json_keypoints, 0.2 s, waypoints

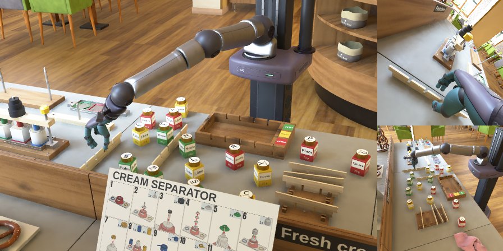R 735 -312 61, 0 0 -100, 13 -99 0, 33, tips 15 23 124, 24 71 125, 6 71 125, -10 41 66, -21 39 60. Base. Camera 1737 701 881, -74 -47 -48, -51 86 -5
{"arm": {"points": [734.8, -312.6, 181.2, 731.3, -286.4, 61.2, 738.1, -338.5, 61.1], "thumb": [15.0, 23.0, 124.1], "index": [23.8, 70.5, 125.4], "middle": [6.0, 70.6, 125.3], "ring": [-9.6, 40.6, 65.6], "little": [-20.9, 39.4, 59.7]}, "base": [0.0, 0.0, 0.000]}

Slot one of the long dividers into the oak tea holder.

{"arm": {"points": [736.7, -313.9, 168.4, 733.9, -292.5, 48.4, 739.4, -334.8, 48.3], "thumb": [15.0, 28.0, 124.2], "index": [23.7, 65.5, 125.4], "middle": [6.0, 65.6, 125.3], "ring": [-9.6, 40.7, 65.4], "little": [-21.5, 39.4, 59.7]}}
